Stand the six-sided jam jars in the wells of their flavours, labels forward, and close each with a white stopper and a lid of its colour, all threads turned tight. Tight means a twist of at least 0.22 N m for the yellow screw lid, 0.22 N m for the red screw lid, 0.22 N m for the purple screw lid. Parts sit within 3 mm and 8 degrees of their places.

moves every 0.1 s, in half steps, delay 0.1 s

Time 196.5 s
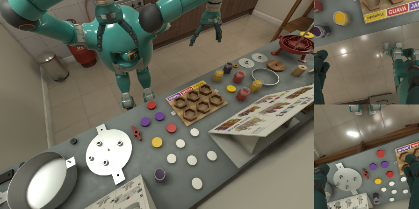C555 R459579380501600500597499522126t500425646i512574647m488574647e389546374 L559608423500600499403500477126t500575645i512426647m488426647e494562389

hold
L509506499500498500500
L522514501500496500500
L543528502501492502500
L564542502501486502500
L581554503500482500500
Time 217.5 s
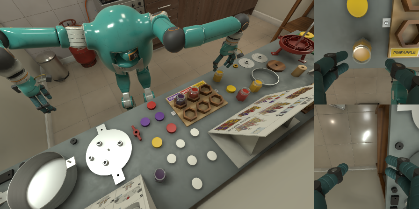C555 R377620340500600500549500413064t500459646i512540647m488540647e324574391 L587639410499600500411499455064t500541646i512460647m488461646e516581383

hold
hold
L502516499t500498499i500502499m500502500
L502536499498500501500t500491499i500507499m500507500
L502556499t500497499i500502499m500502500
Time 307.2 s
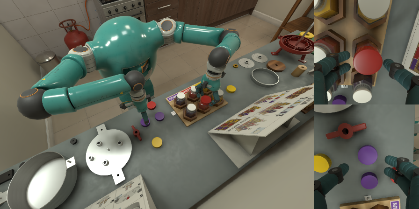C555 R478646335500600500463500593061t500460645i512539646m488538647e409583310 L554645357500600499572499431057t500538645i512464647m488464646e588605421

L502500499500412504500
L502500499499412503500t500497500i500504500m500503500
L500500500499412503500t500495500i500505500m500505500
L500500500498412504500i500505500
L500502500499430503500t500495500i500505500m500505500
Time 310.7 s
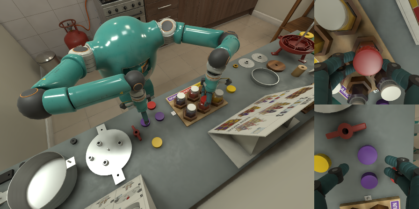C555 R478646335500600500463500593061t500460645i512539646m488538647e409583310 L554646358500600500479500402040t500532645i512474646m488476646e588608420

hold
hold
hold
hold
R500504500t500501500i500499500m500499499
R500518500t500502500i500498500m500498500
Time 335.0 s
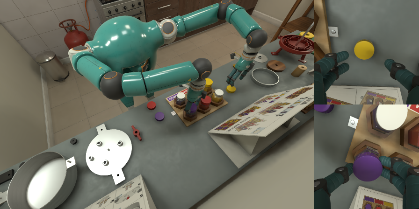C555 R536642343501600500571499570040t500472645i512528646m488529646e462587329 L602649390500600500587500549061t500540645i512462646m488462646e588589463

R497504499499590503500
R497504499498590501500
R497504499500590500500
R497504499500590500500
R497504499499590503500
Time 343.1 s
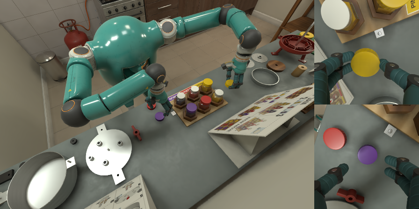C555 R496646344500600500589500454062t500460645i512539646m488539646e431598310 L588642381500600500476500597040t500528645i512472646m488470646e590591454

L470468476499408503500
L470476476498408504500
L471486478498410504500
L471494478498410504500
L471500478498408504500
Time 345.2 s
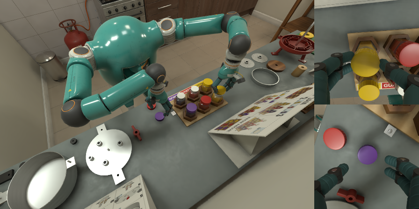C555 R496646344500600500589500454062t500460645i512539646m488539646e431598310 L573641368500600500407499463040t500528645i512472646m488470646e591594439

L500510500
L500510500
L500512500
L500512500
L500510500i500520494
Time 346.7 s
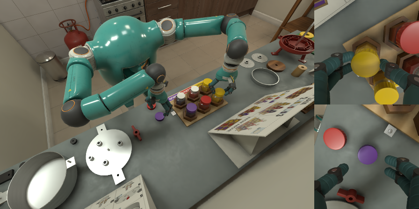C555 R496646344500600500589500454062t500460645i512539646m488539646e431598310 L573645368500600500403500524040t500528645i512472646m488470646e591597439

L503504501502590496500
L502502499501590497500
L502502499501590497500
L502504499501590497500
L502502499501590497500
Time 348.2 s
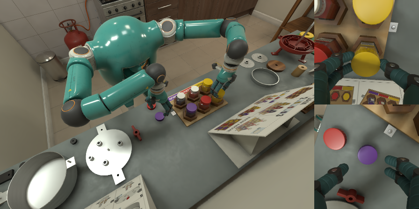C555 R496646344500600500589500454062t500460645i512539646m488539646e431598310 L574645368500600500594500535040t500529645i512472646m488471646e591601439

L499502498501590497500
L499504498502590496500
L499504498502590496500
L499502498501590497500
L500502500501590497500
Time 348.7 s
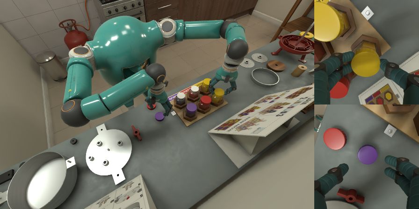C555 R496646344500600500589500454062t500460645i512539646m488539646e431598310 L574645368500600500584500446040t500529645i512472646m488471646e591602438

L500504500501590497500
L499504498500590496500
L499502498500590496500
L499502498501590497500t500478493i500518495m500519495
L499504498501568497500t500489497i500509498m500509498
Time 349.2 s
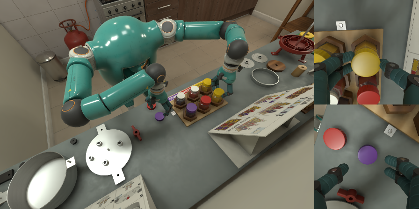C555 R496646344500600500589500454062t500460645i512539646m488539646e431598310 L574645368500600500523500403040t500529645i512472646m488471646e591604438

L498502501499536498500t500501500i500500501m500500501
L498502501499514498500t500502500i500498500m500498500
L500502500500506500500t500502500i500497500m500497500
L499502498498482501500t500503500i500496500m500496500
L500500500498444501500t500505500i500494500m500495500
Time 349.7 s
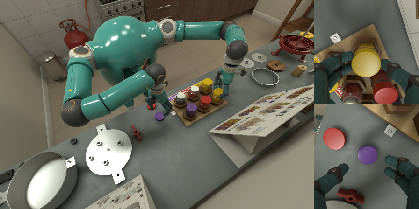C555 R496646344500600500589500454062t500460645i512539646m488539646e431598310 L574646368500600500499500400046t500532645i512470646m488468646e591604438

L500500500499420503500t500506500
L500498500499412503500t500504500
L500498500499412503500t500502500
L500496500499412503500
L500498500498412504500
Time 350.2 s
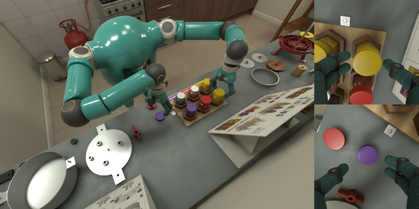C555 R496646344500600500589500454062t500460645i512539646m488539646e431598310 L573645368500600500568500426056t500538645i512465646m488464646e591604438

L500498500498412504500
L500500500499412503500
L500500500499412503500
L500500500499412503500
L500500500499412503500
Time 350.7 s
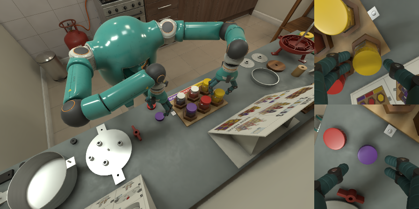C555 R496646344500600500589500454062t500460645i512539646m488539646e431598310 L573645368500600500600500509056t500538645i512464646m488464646e591604438

L500500500499412503500t500495500i500505500m500505500
L500500500499412503500
L500500500499412503500
L500502500499436503500t500495500i500505500m500505500
Lt500496500i500505500m500505500
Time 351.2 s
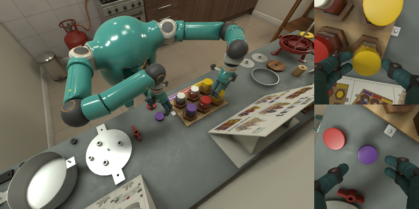C555 R496646344500600500589500454062t500460645i512539646m488539646e431598310 L573645368500600500566500575047t500533645i512469646m488469646e591604437

L500502500500500500500t500501500i500505500
L500502500500508500500i500505500m500499500
L500504500499530498500t500494499i500504499m500504499
L500504500501562497500t500483496i500511497m500511497
L500504500501582497500t500474492i500517495m500518495
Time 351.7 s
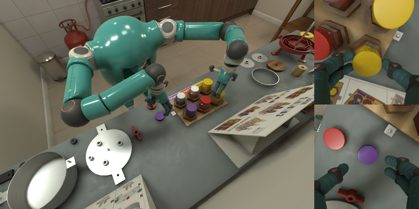C555 R496646344500600500589500454062t500460645i512539646m488539646e431598310 L573646368500600500577500564043t500532645i512473646m488471646e591605438

L500504500501588497500t500475492i500518494m500518495
L500504500502588496500t500475491i500519494m500519495
L500504500502590496500t500475492
L500504500501590497500
L500504500501578497500m500518495
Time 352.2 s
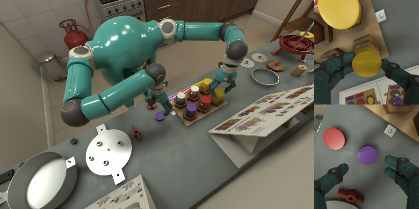C555 R496646344500600500589500454062t500460645i512539646m488539646e431598310 L573646368500600500598500479040t500530645i512474646m488473646e591606438

L499504498501556497500
L499502498501540497500
L499502498501534497500
L499504498501532497500
L499504498499532498500
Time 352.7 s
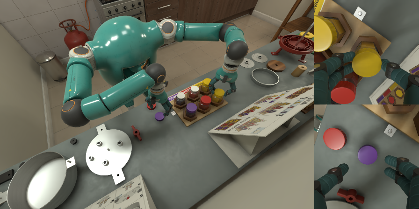C555 R496646344500600500589500454062t500460645i512539646m488539646e431598310 L573646368500600500581500441040t500530645i512474646m488473646e591606437

L500502500499532498500
L499504498501532497500
L499504498501528497500
L500500500500496500500
hold
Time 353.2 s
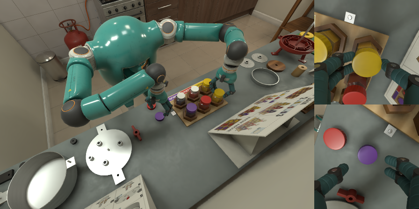C555 R496646344500600500589500454062t500460645i512539646m488539646e431598310 L574646368500600500567500425040t500531645i512474646m488473646e591607437

hold
hold
hold
R500518500t500503500i500497500m500497500 L500500500t500479494i500515496m500514497
R500538500t500505500 L500498500t500492498i500506499m500506499e501490506
R500560500t500503500 Lt500501500i500499500m500499500e500480504
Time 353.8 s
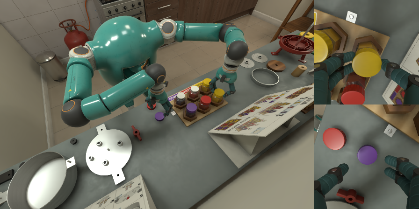C555 R496648344500600500589500454060t500461645i512538646m488538646e431600310 L573646368500600500571501429040t500531645i512474646m488473646e591606437

R499568503t500506500i500496500m500496500 Lt500502500i500498500m500498500
R499554503t500503500 Lt500503500i500497500m500497500
R500534500t500504500i500495500m500495500 L500496500t500503500i500496500m500496500
R500514500499500498500t500504500i500495500m500495500 L500486500497498499500t500508500i500490500m500491500
Rt500504500i500495500m500495500 L502476499497494499500
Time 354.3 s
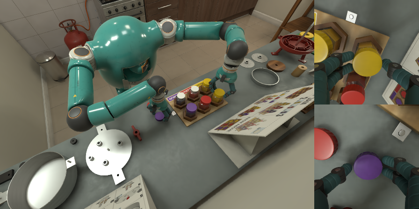C555 R496662344500600500589500454049t500467645i512533646m488533646e430607310 L574645368500600500571500430048t500535645i512470646m488469646e591604438

Rt500504500i500495500m500495500 L504466500500478500500t500504500e499478494
Rt500499500i500495500m500501500 L506460499501458502500e498462497
Rt500502500i500498500m500498500 L511464496499436503500
R500498500t500512497i500492498m500491498 L513472495498420504500
R503492501500496500500t500523493i500486496m500484496 L516484495498410504500
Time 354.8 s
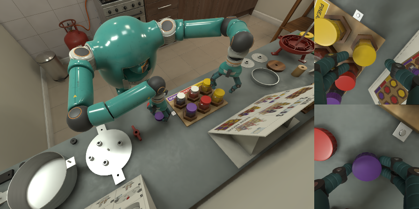C555 R496662344500600500589500454044t500468645i512529647m488531646e430607310 L576636367500600500592500462061t500540645i512462646m488462646e591598437

R506480503500488500500t500526491i500482495m500481495 L518490494499406503500m500499501
R514464508500474500500t500524492i500482495 L518496494499406503500
R522448513500456500500t500524492i500480495m500480495 L517500493499406503500e500492496
R530434519500438500500 L518502492498406504500
R535428524500424500500 L518500494498406504500
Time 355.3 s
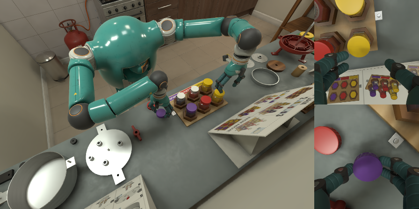C555 R500652346500600500598500478040t500471645i512528646m488529646e436601312 L580635366500600500588500547062t500540645i512462646m488461647e591596436

R539428526500418500500 L516502495499412503500
R540434525500416500500 L513506495499422503500
R540446525500414500500e540452525 L511508496498442501500
R540460525500414500500e540450528 L508506498498462501500
R540476525500414500500e539474526 L502502499500480500500
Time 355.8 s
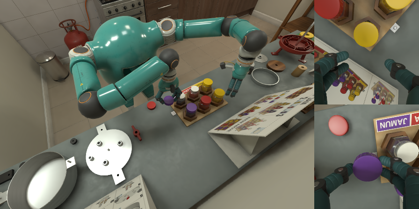C555 R511635353500600500585500553040t500471645i512528647m488529646e448590318 L584636364500600500538500592062t500540645i512462646m488461647e591597436

R539490526500414500500e540496525 L500502500500494500500
R540496525500414500500
R539504526500416500500
R535510524502424499500
R530514519501436497500
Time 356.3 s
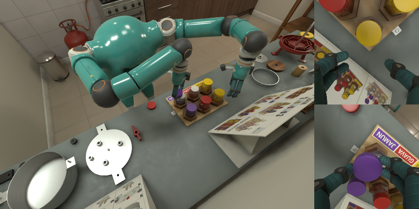C555 R521633360500600500521500598040t500471645i512528647m488529646e459591325 L584636364500600499533500594062t500540645i512462646m488461647e591597436

R520514514499456498500
R512512509500474500500
R506508503500488500500
hold
hold
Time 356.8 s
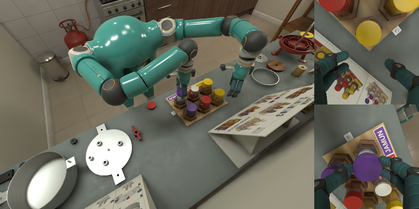C555 R526636363500600500491500600040t500471645i512528647m488529646e462593327 L584636364500600499533500594062t500540645i512462646m488461647e591597436

hold
R497502499
R496506498
R497510499
R500510500
R500510500
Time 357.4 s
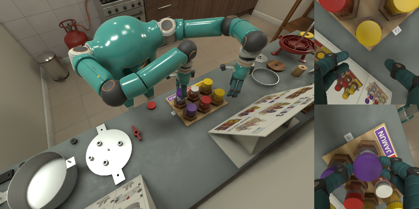C555 R525638362500600500491500600040t500471645i512528647m488529646e461594327 L584636364500600499533500594062t500540645i512462646m488461647e591597436

R500512500
R498512501
R500510500
R500510500
R500510500
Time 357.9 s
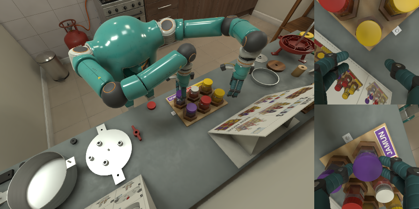C555 R525640362500600500491500600040t500471645i512528647m488529646e461596327 L584636364500600499533500594062t500540645i512462646m488461647e591597436

R500510500
R500510500
R500510500
hold
R500500500
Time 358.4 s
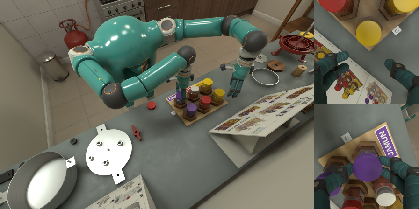C555 R525642362500600500491500600040t500471645i512528647m488529646e461597326 L584636364500600499533500594062t500540645i512462646m488461647e591597436

hold
hold
hold
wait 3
R497502499500526500500
R497502499500562500500
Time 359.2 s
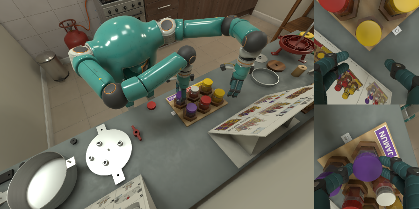C555 R525642362500600500494500600040t500471645i512528647m488529646e461597326 L584636364500600499533500594062t500540645i512462646m488461647e591597436

R497502499498582501500
R497502499498588501500
R497502499498588501500i500480493
R497502499500588500500
R497502499500590500500
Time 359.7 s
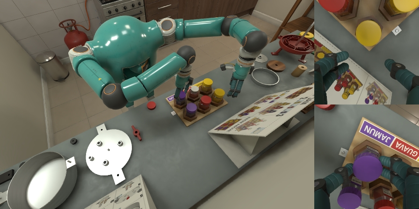C555 R525642363500600500571500570040t500472645i512528646m488529646e461597326 L584636364500600499533500594062t500540645i512462646m488461647e591597436

R497502499498590501500
R497502499499588503500
R497504499499588503500
R497502499498588501500
R497502499498588501500
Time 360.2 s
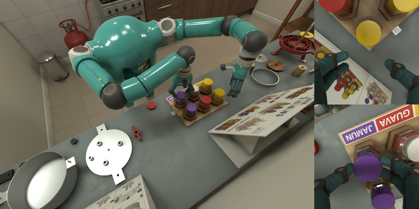C555 R525643363500600500600500502040t500472645i512528646m488529646e461597326 L584636364500600499533500594062t500540645i512462646m488461647e591597436

R498504501501590502500
R498504501501590502500
R498502501501588502500
R498502501499588503500
R498502501499588503500
